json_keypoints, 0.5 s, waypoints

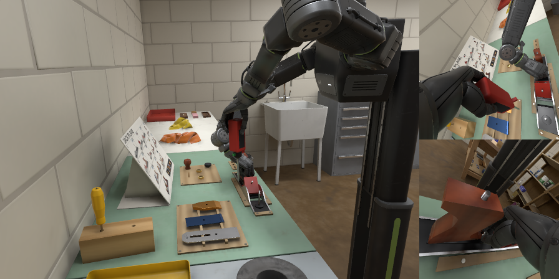R 391 -93 887, -3 -8 -100, -95 32 0, 5, tips 13 31 104, 20 48 106, 5 48 105, -8 34 52, -18 33 48. L 426 96 1138, -2 -2 -100, -79 61 0, 35, tips 5 -15 103, 18 -61 105, 4 -63 106, -10 -62 103, -24 -58 92. Base. Camera 427 993 1357, 10 -96 -27, -100 -9 -3
{"right": {"points": [394.4, -83.0, 1006.3, 402.5, -96.7, 886.7, 379.1, -88.9, 886.8], "thumb": [13.2, 30.7, 104.2], "index": [19.7, 48.0, 105.5], "middle": [5.4, 48.0, 104.9], "ring": [-8.1, 34.4, 52.3], "little": [-17.8, 32.8, 47.7]}, "left": {"points": [428.5, 98.8, 1258.1, 404.0, 112.8, 1138.2, 447.7, 79.3, 1138.0], "thumb": [5.2, -14.7, 103.5], "index": [18.4, -61.4, 105.1], "middle": [4.3, -63.5, 105.9], "ring": [-10.3, -62.4, 103.3], "little": [-23.5, -58.1, 91.5]}, "base": [0.0, 0.0, 0.000]}

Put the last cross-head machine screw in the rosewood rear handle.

{"right": {"points": [394.6, -83.0, 1001.7, 400.6, -96.0, 882.1, 381.7, -89.7, 882.1], "thumb": [13.3, 33.4, 103.4], "index": [20.1, 46.8, 104.5], "middle": [5.3, 47.0, 104.5], "ring": [-8.2, 34.5, 52.1], "little": [-17.5, 32.8, 47.7]}, "left": {"points": [428.3, 98.7, 1259.0, 409.7, 108.2, 1139.1, 441.7, 83.7, 1139.0], "thumb": [13.6, -58.4, 83.8], "index": [17.1, -37.2, 96.2], "middle": [4.1, -48.4, 100.5], "ring": [-9.9, -56.4, 102.0], "little": [-23.5, -58.0, 91.5]}, "base": [0.0, -0.1, 0.000]}
